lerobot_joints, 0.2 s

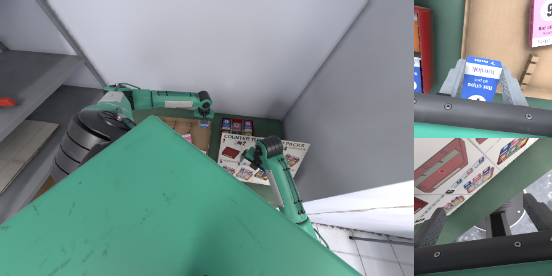R joints 24 5 -52 106 24 -115 60, 424 24 1010, 0 0 -100, 0 -100 0, 110. L joints 34 59 -59 97 61 -74 -113, 507 403 943, -1 0 -100, -54 84 0, 48. Torso joints 882. Base. Camera 107 47 1657, 40 33 -85, 64 -77 0
{"right_j1.pos": 23.6, "right_j2.pos": 5.3, "right_j3.pos": -52.5, "right_j4.pos": 106.0, "right_j5.pos": 23.9, "right_j6.pos": -115.0, "right_j7.pos": 59.9, "right_grip.pos": 100, "left_j1.pos": 34.1, "left_j2.pos": 59.1, "left_j3.pos": -59.4, "left_j4.pos": 96.6, "left_j5.pos": 61.5, "left_j6.pos": -74.2, "left_j7.pos": -113.5, "left_grip.pos": 44, "t1.pos": 881.7, "forward.pos": 0.0, "left.pos": 0.0, "turn_left.pos": 0.0}

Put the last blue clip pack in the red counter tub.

{"right_j1.pos": 23.6, "right_j2.pos": 5.2, "right_j3.pos": -52.5, "right_j4.pos": 106.0, "right_j5.pos": 23.9, "right_j6.pos": -114.9, "right_j7.pos": 59.9, "right_grip.pos": 100, "left_j1.pos": 38.8, "left_j2.pos": 50.9, "left_j3.pos": -59.9, "left_j4.pos": 90.4, "left_j5.pos": 59.6, "left_j6.pos": -77.7, "left_j7.pos": -113.6, "left_grip.pos": 35, "t1.pos": 881.8, "forward.pos": 0.0, "left.pos": 0.1, "turn_left.pos": 0.0}
